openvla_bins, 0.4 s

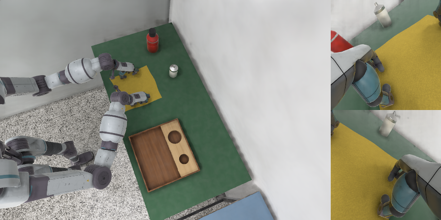R -174 -51 1492, -4 34 94, 92 -35 17, 25, tips 24 28 133, 25 92 134, 8 54 93. L -260 -245 1559, -3 34 94, -92 36 -17, 22, tips 24 -30 133, 25 -90 134, 8 -54 93. Base. Camera 1387, 4 -34 -94

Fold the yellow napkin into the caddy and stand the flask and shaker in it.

128 128 128 128 128 128 22 128 135 125 130 118 125 128 127 124 128 128 128 128 128 128 44 128 126 128 128 128 128 128 128 128 128 128 128
